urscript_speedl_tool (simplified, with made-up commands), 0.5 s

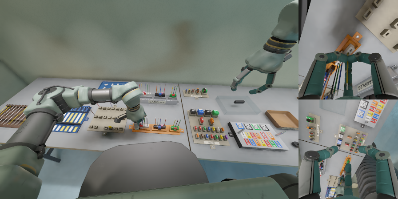R 389 283 330, 0 100 0, -28 0 -96, 58, tips 0 -37 146, 32 19 147, -32 18 147. L -65 517 289, 4 100 1, -89 3 45, 0, tips 0 6 130, 7 -4 131, -7 -3 131. Base. Camera 573, 0 74 67, 100 0 0

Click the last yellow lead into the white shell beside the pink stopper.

right: speedl(in_tool([-0.001, -0.003, 0.001, 0.00, 0.00, 0.00]), a=5)
right: rq_move(151)
right: set_thumb([0.000, 0.000, 0.000])
right: set_index([0.000, 0.000, 0.000])
right: set_middle([0.000, 0.000, 0.000])
left: speedl(in_tool([-0.002, -0.001, -0.027, 0.00, 0.00, 0.00]), a=5)
left: rq_move(240)
left: set_thumb([0.000, 0.017, 0.017])
left: set_index([0.022, -0.013, 0.031])
left: set_middle([-0.023, -0.011, 0.032])
set_base([0.000, 0.000, 0.000])
